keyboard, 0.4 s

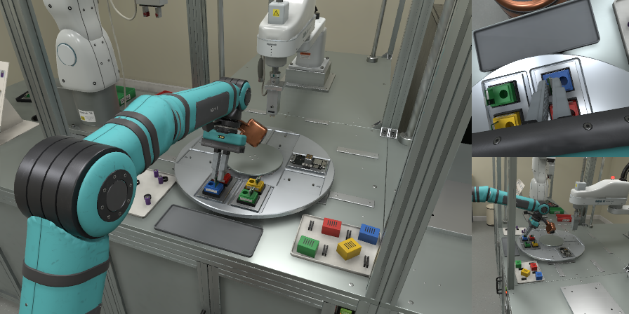R -51 557 777, -18 88 -44, -92 0 39, 8. Base. Camera 647, 0 54 84, 100 0 0

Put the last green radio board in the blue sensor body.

> a1 f6 s3 i4 l2 x8
